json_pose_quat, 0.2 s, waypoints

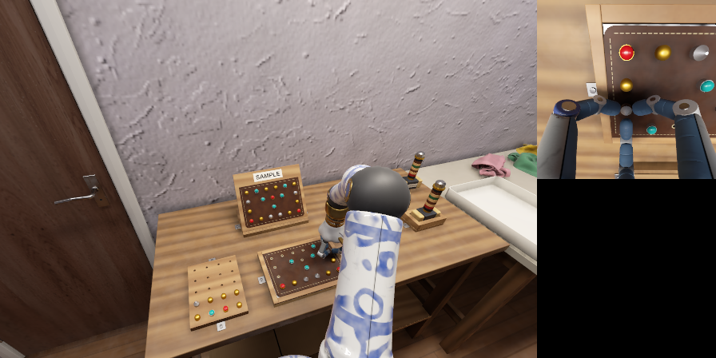R 481 -253 28, -1 0 -100, 51 86 0, 20, tips 0 -18 132, 16 9 132, -16 9 132. Base. Camera 24 123 729, 78 -26 -57, -32 -95 0
{"arm": {"position": [0.481, -0.253, 0.028], "rotation": [0.004, -0.267, -0.964, 0.001], "gripper": 0.020, "thumb": [0.000, -0.018, 0.132], "index": [0.016, 0.009, 0.132], "middle": [-0.016, 0.009, 0.132]}, "base": [0.000, 0.000, 0.000]}

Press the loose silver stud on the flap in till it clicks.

{"arm": {"position": [0.481, -0.253, 0.039], "rotation": [0.001, -0.268, -0.963, 0.006], "gripper": 0.012, "thumb": [0.000, -0.014, 0.132], "index": [0.012, 0.007, 0.132], "middle": [-0.012, 0.008, 0.132]}}
